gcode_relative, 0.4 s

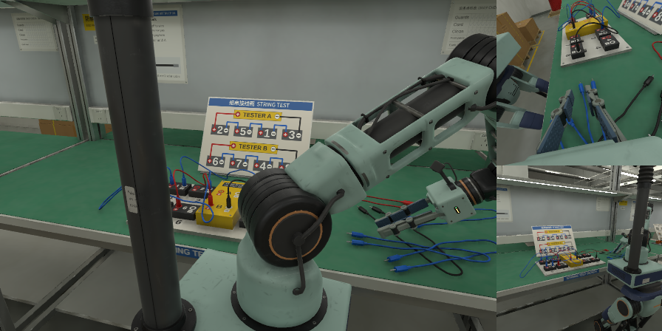R 412 -166 917, -12 81 -58, 99 15 0, 28. Base. Camera -351 -102 1357, 86 34 -37, 37 -93 -1

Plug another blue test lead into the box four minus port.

G91 G1 X-2.0 Y35.5 Z-28.5 A-0.2 B-0.3 C1.0 S25.1
